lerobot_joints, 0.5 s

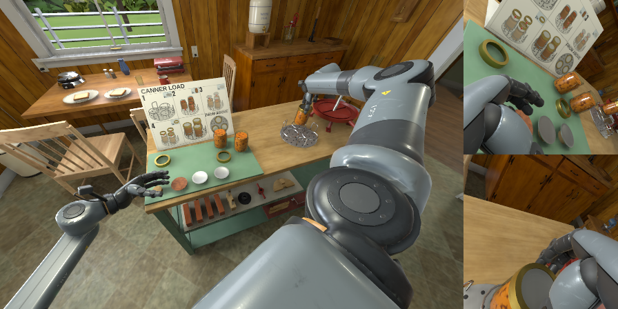R joints 81 98 -115 61 98 -36 39, 476 -812 148, 0 -1 -100, 58 -82 0, 64, tips 16 6 124, 27 86 125, 6 87 124, -14 42 56. L joints 26 39 -42 87 -58 46 -164, 500 -35 105, -47 -88 -11, -85 42 32, 88, tips 17 5 123, 28 -99 124, 6 -100 125, -17 -99 121. Torso joints 608. Base. Head -37 46. Camera 114 -49 564, 55 -42 -72, -60 -80 0
{"right_j1.pos": 81.3, "right_j2.pos": 98.2, "right_j3.pos": -114.6, "right_j4.pos": 61.3, "right_j5.pos": 98.4, "right_j6.pos": -36.3, "right_j7.pos": 39.3, "right_grip.pos": 66, "right_thumb_x.pos": 16.4, "right_thumb_y.pos": 6.1, "right_thumb_z.pos": 123.9, "right_index_x.pos": 27.1, "right_index_y.pos": 86.1, "right_index_z.pos": 124.6, "right_middle_x.pos": 5.6, "right_middle_y.pos": 86.8, "right_middle_z.pos": 124.0, "right_ring_x.pos": -13.5, "right_ring_y.pos": 42.5, "right_ring_z.pos": 56.3, "left_j1.pos": 25.5, "left_j2.pos": 39.3, "left_j3.pos": -42.0, "left_j4.pos": 86.6, "left_j5.pos": -58.3, "left_j6.pos": 45.5, "left_j7.pos": -163.8, "left_grip.pos": 92, "left_thumb_x.pos": 16.7, "left_thumb_y.pos": 5.5, "left_thumb_z.pos": 123.4, "left_index_x.pos": 28.4, "left_index_y.pos": -99.3, "left_index_z.pos": 124.4, "left_middle_x.pos": 5.6, "left_middle_y.pos": -99.7, "left_middle_z.pos": 124.7, "left_ring_x.pos": -17.2, "left_ring_y.pos": -98.7, "left_ring_z.pos": 121.2, "t1.pos": 608.3, "forward.pos": 0.0, "left.pos": 0.0, "turn_left.pos": 0.0, "pan.pos": -37.0, "tilt.pos": 46.1}

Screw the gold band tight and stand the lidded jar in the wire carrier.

{"right_j1.pos": 77.0, "right_j2.pos": 94.9, "right_j3.pos": -114.6, "right_j4.pos": 58.7, "right_j5.pos": 101.1, "right_j6.pos": -33.7, "right_j7.pos": 39.0, "right_grip.pos": 51, "right_thumb_x.pos": 19.4, "right_thumb_y.pos": 39.7, "right_thumb_z.pos": 119.0, "right_index_x.pos": 27.1, "right_index_y.pos": 68.0, "right_index_z.pos": 122.6, "right_middle_x.pos": 4.6, "right_middle_y.pos": 70.9, "right_middle_z.pos": 120.7, "right_ring_x.pos": -13.4, "right_ring_y.pos": 42.1, "right_ring_z.pos": 56.3, "left_j1.pos": 25.5, "left_j2.pos": 39.4, "left_j3.pos": -41.9, "left_j4.pos": 86.6, "left_j5.pos": -58.2, "left_j6.pos": 45.6, "left_j7.pos": -164.0, "left_grip.pos": 92, "left_thumb_x.pos": 16.8, "left_thumb_y.pos": 5.5, "left_thumb_z.pos": 123.4, "left_index_x.pos": 28.2, "left_index_y.pos": -99.1, "left_index_z.pos": 124.5, "left_middle_x.pos": 5.6, "left_middle_y.pos": -99.4, "left_middle_z.pos": 124.4, "left_ring_x.pos": -17.0, "left_ring_y.pos": -98.1, "left_ring_z.pos": 121.2, "t1.pos": 608.4, "forward.pos": 0.0, "left.pos": 0.0, "turn_left.pos": 0.0, "pan.pos": -36.9, "tilt.pos": 46.1}
